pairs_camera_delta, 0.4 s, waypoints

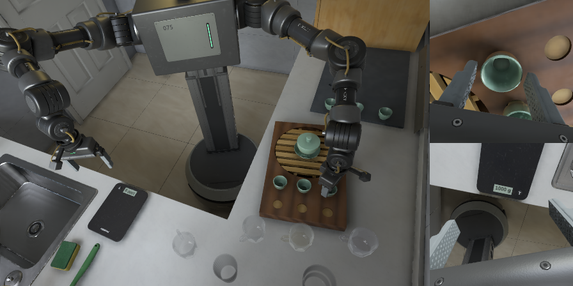R -405 75 938, 16 61 78, -99 11 12, 110. L 403 154 988, 16 60 78, -70 63 -34, 58. Base. Camera 1010, -16 -61 -78

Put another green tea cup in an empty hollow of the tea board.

R: position x=+0 y=+0 z=+0 | L: position x=+31 y=-56 z=-7 rotation rx=+0.1 ry=-0.3 rz=+0.2 grip=+4 | base forward=+0 left=+0 turn_left=+0.0
